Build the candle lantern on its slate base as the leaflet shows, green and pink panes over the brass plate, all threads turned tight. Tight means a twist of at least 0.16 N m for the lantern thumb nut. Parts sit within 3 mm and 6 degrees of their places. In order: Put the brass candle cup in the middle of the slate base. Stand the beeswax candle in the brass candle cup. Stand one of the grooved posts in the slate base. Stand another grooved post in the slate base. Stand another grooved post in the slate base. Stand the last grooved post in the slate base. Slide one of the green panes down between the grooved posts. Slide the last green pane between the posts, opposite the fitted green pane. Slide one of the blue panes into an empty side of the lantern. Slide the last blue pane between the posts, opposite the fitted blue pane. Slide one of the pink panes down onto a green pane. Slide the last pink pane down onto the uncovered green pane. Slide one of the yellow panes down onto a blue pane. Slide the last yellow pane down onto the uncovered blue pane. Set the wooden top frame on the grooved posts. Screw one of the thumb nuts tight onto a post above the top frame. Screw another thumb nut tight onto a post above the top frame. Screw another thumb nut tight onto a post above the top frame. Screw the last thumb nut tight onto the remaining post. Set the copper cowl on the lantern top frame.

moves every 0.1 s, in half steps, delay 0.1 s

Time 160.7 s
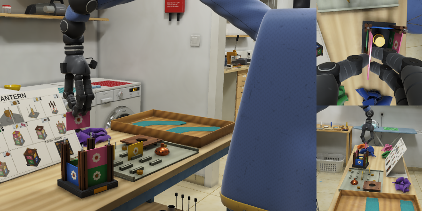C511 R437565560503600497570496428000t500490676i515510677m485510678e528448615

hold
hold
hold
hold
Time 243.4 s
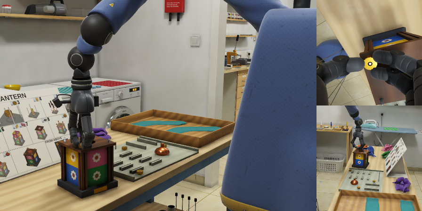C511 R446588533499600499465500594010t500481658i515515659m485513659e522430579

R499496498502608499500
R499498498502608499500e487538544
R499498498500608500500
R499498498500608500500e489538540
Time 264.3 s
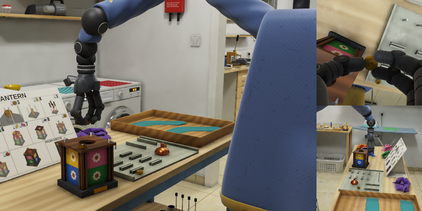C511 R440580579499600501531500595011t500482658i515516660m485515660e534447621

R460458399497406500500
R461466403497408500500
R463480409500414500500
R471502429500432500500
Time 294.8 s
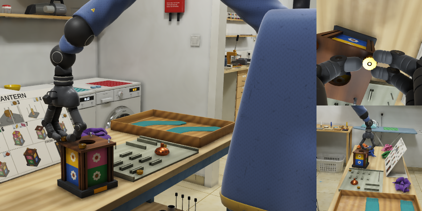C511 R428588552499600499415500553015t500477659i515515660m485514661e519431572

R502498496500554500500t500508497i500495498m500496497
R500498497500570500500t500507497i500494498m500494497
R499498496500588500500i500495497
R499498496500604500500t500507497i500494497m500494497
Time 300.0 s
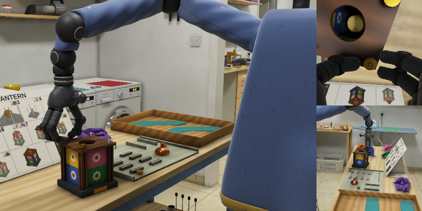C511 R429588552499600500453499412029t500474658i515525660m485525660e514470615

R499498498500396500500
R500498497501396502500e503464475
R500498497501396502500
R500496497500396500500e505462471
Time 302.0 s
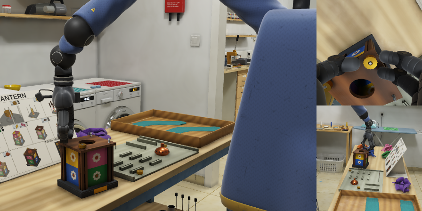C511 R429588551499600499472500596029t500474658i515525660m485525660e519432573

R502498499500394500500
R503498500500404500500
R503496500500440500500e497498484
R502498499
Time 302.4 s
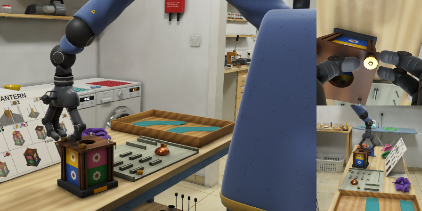C511 R429588552499600500416500554029t500474658i515525660m485525660e519428561

R500498500498498501500
hold
hold
R499496496t500504500i500496500m500496500
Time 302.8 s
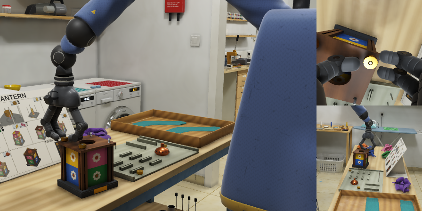C511 R429588552499600499414500550029t500474658i515525660m485525660e519428562

Ri500495500m500495500e493510516
R500498497500502500500t500504500m500495500e493512526
Rt500503500i500495500m500495500e494514528
R500500497500502500500i500495500m500495500e494514525
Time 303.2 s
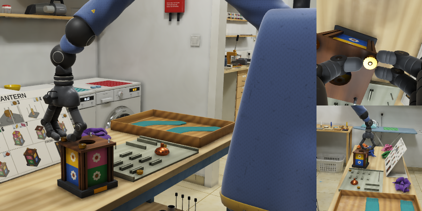C511 R428588552499600499414500551021t500478658i515521660m485521660e519428564

Rt500503500i500495500m500495500e494514525
R500496497500504500500t500503500i500495500m500495500e494514525
R500498497500508500500t500499500i500495500m500495500e494516528
R500498497502518499500t500501499i500499499m500498499e494522541
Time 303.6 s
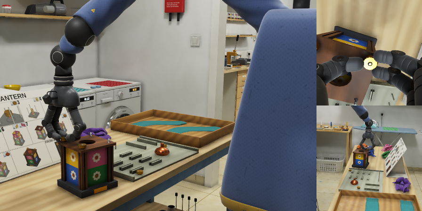C511 R428588551499600499415500553013t500480659i515515660m485515661e519430569

R502498496502532499500t500506496i500496497m500495496e493528555
R502498496500552500500t500512494i500493496m500492495e491538572
R502498496500572500500i500492495m500491494e490546577
R500498497500590500500t500511495i500490496m500489495
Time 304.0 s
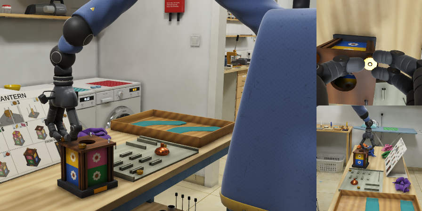C511 R428588551499600499429500570011t500481657i515515659m485515660e518434580

R500498497502604499500i500490495
R499498496502610499500
R499498496500610500500m500489494
R500498497500610500500
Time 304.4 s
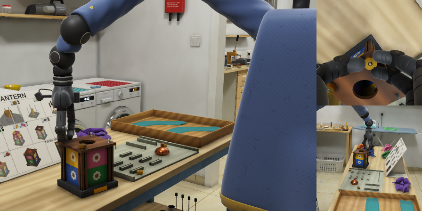C511 R428588551499600499502501600010t500482657i515515660m485514660e517443592

R500498497500610500500
R500498497499610498500
R500498497499608498500e490544532
R500498497500606497500
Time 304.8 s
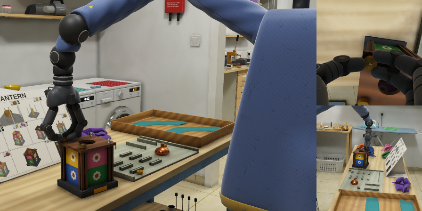C511 R428588552498600499573502568010t500482658i515515660m485514660e516452603

R500498497502604499500
R502498496500604500500
R502498496500606500500e491544528
R500498497499606498500
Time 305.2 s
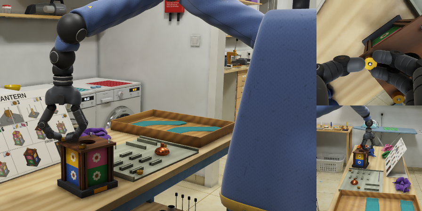C511 R428588552498600500600502509009t500482658i515514660m485514661e515460609

R502498496499606498500
R502498496499590498500e494524512
R502498496500566500500
R502498496500548500500e497508503
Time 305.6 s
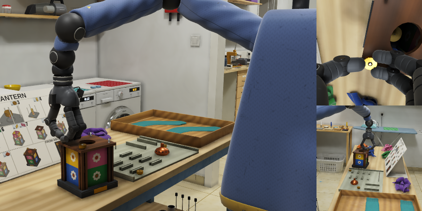C511 R428588552499600499577500436009t500482658i515514660m485514661e514467613

R502498496500542500500
R500498497498542501500
R502498496498544501500
R500498497500542500500
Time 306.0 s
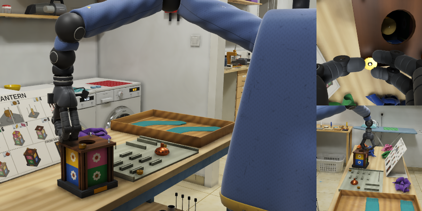C511 R428588552499600499553500415009t500482658i515514660m485514661e514469614

R500498497500542500500
R501498494500544500500e499500498
R502498496500544500500e502482490
R501498494500542500500
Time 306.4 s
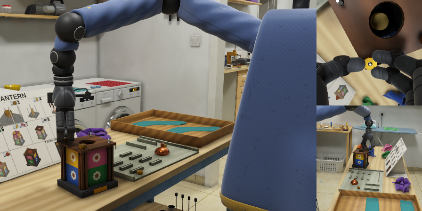C511 R428588552499600500524500403009t500482658i515514660m485514660e513471615

R500498497498542501500
R500498497498536501500
R500496497500526500500t500510496m500488493e498508504
R499496496500518500500
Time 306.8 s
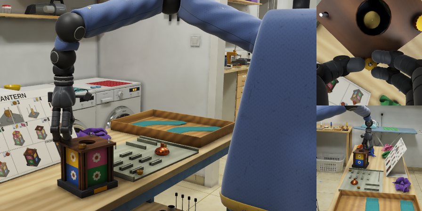C511 R429588552499600500497499400009t500482657i515513660m485514661e513471616

R499498496500516500500
R499498496498514501500
R499498496498514501500
R497498497500514500500e499502498
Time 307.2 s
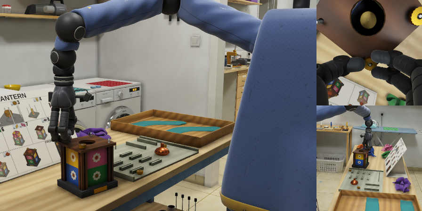C511 R429588552499600499486499401009t500482658i515512660m485515661e513471616

R497498497500514500500e499494493
R497496497500516500500e501488492
R497496497500516500500e501490494
R497498497500514500500e499494496
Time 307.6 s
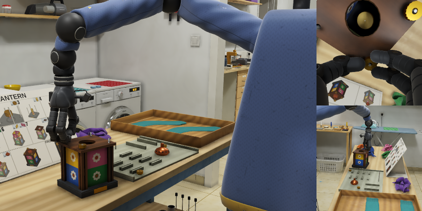C511 R429588552499600500476500403008t500482658i515511659m485515661e514470615

R499498498500514500500i500495496m500487491
R499498498498516501500
R500498497500496500500
hold
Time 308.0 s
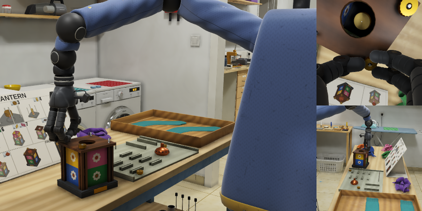C511 R429588552499600499467499406008t500482658i515510659m485515660e514469615

hold
hold
hold
R500498497500530500500
R500498497500554500500
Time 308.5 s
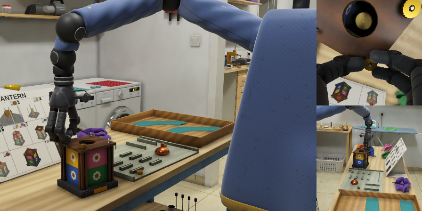C511 R429588552499600500472500404008t500482658i515510659m485515660e514469614

R500498497498544501500i500497498m500485491
hold
hold
hold
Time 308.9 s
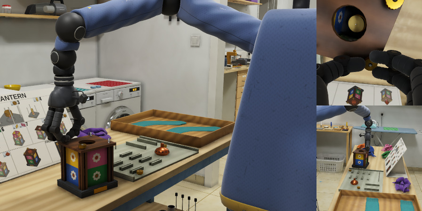C511 R429588552499600500448499415008t500482658i515509658m485516660e513472616

R500498497500514500500e500482487
R500498497500526500500e502472483
R500498497501522502500
Ri500499500
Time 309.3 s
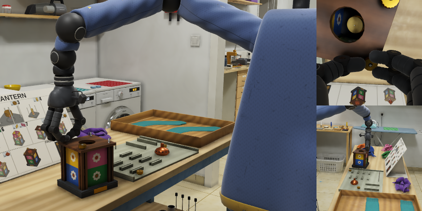C511 R429588552499600500441500419008t500482658i515509658m485516660e514468614

hold
hold
R500498497500520500500
R500498497500536500500
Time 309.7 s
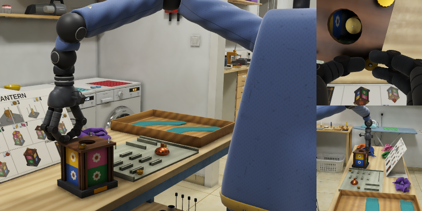C511 R429588552499600500438499422007t500482658i515509658m485516660e514468614

R500498497500530500500m500484490
Rt500511495i500499500m500482489
R499498498
hold
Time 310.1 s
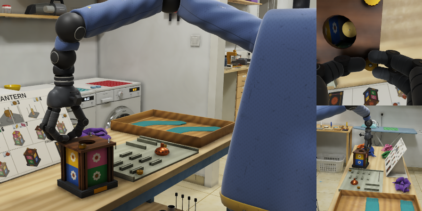C511 R429588552499600500425500434007t500483658i515507657m485516661e513470615

Rt500509497m500487493
Rt500503499m500495498
Rt500499500i500501500m500501500
Rt500497500i500502500m500502500
Rt500496500i500504500m500503500
Rt500496500i500506501m500504500
Rt500493500i500515502m500507499
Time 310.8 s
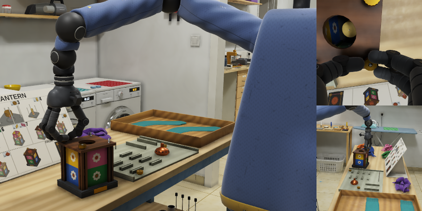C511 R429588552499600500425500434011t500480658i515508657m485519661e513470615

Rt500496500i500519503m500505499
Ri500518503m500502499
Ri500506502
Ri500499501m500499500
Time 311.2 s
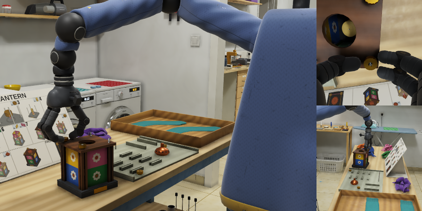C511 R429588552499600500425499434028t500475658i515525659m485525660e513470615

Ri500496500
hold
hold
R500494497
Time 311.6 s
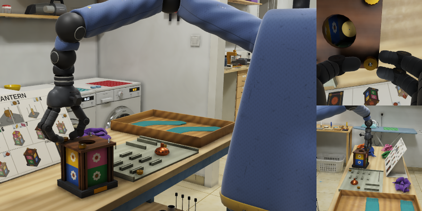C511 R429588552499600500425499434027t500474658i515524660m485524660e513470615

R500478497e505488496
R502456499500498500500e512474496
R509434508500492500500e524460501
R522426521500482500500
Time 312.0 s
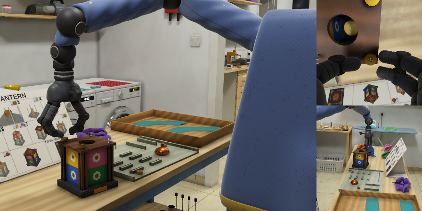C511 R429584552499600500425499434027t500475658i515524660m485524660e515467614

R543454550500466500500
R560492575499454498500
R569518588499450498500e567492567
R570526587500448497500e566492562
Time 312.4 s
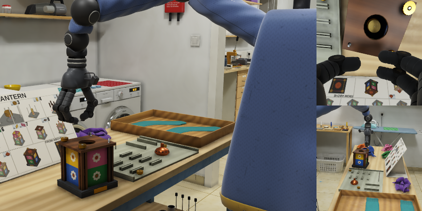C511 R439575564499600499445499416027t500475658i515524660m485524660e526460622

R571530584502448499500e565498561
R569530583502448499500e567502561
R569530586500448500500e569504557
R568530584499448498500e570506554
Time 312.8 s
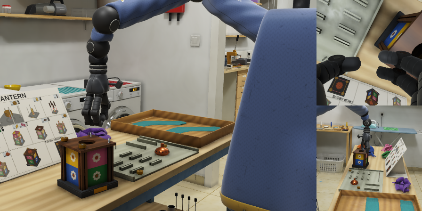C511 R453582583499600500480499402027t500475658i515524660m485524660e540458635

R569530586502448499500e570508552
R568530584502448499500e569508547
R569530583502448499500e570508546
R569530583500448500500e574506543
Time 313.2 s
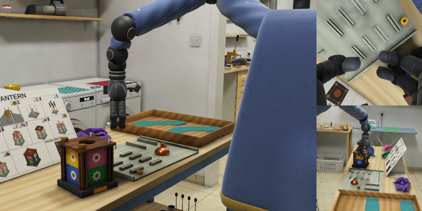C511 R467589601499600499518499402027t500475658i515524660m485524660e556459646

R569530583500450500500e576516547
R569530586502450499500e578544558
R568530584502448499500e579556560
R568532584502448499500e581566558
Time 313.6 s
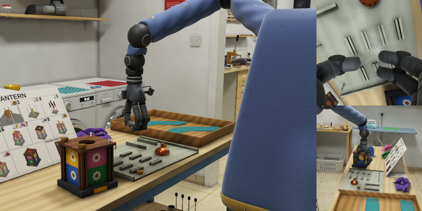C511 R482596619499600499553500415027t500475658i515524660m485524660e572463656

R568530584502448499500e583554549
R569530583502448499500e581536537
R567530582503448500500e582542534
R565532581500448500500e583556536
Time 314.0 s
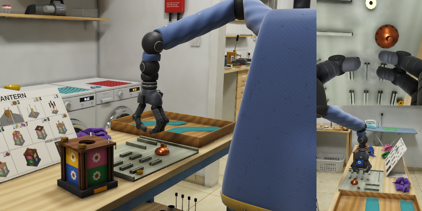C511 R496603638500600499580500441027t500475658i515524660m485524660e590473666

R563540578500450500500
R555542568502456499500
R538542544503464500500e539542517
R522536524503474500500e527552517
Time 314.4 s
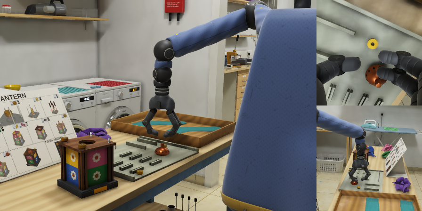C511 R508612654500600499596500471027t500475658i515524660m485524660e605482672

R509520508e512538511
hold
hold
R500496497500500500500
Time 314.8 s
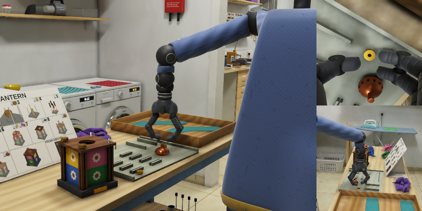C511 R510616656500600500598500479027t500475658i515524660m485524660e609489674

R500498497
hold
hold
hold
hold
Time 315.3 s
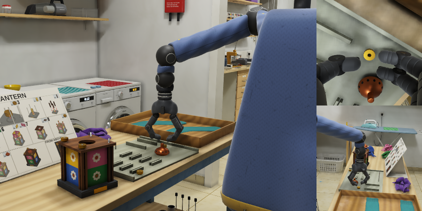C511 R510616656500600500598500479027t500475658i515524660m485524660e609489674

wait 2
R497500500502498499500
R498506501
R498516501
R502522499
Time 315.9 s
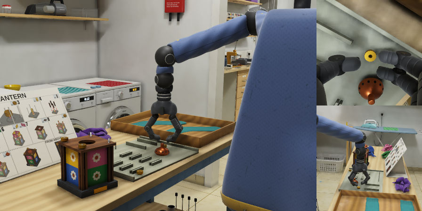C511 R510617656500600500598500480027t500475658i515524660m485524660e608489674

R500522497
R500518497
hold
hold
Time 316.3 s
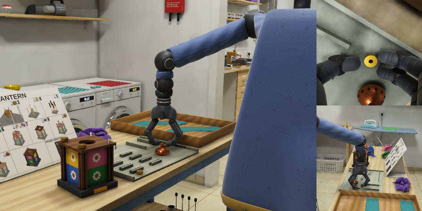C511 R510622656500600500598500480027t500475658i515524660m485524660e606492675

R500496497
hold
R500498497t500503500i500496500m500496500
Rt500504500i500495500m500495500
Rt500504500i500495500m500495500
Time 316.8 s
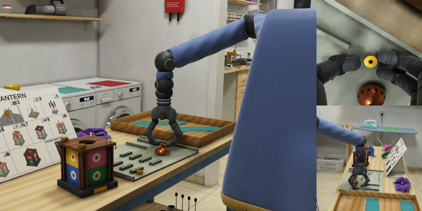C511 R510622656500600500598500480024t500476658i515522660m485522660e606492675

Rt500503500i500495500m500495500
Rt500503500i500495500m500495500
Rt500503500i500495500m500495500
Rt500504500i500495500m500495500
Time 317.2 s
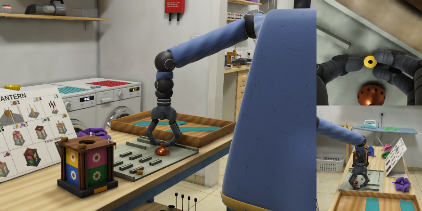C511 R510622656500600500598500480013t500480659i515516660m485516660e606492675

Rt500504500i500495500m500495500
Rt500500499i500499499m500499499
Rt500502498i500498498m500497498
Rt500505497i500496497m500496497
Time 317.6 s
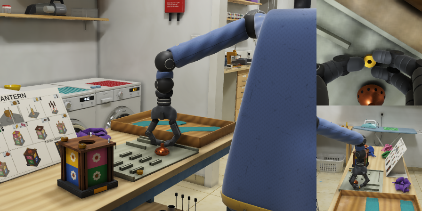C511 R510622656500600500598500480011t500481659i515514661m485514661e607492675

Rt500505497
R500494497t500506497i500495497m500495497
R500478497500496500500
R498458491500490500500
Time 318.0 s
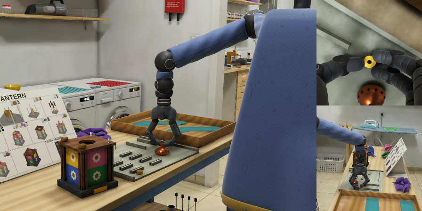C511 R510622656500600500598500480011t500481659i515514660m485514660e606492675

R488440469500472500500i500495498
R478434444500454500500e476456486
R467438424500442500500e457452481
R462444412500436500500e447456479
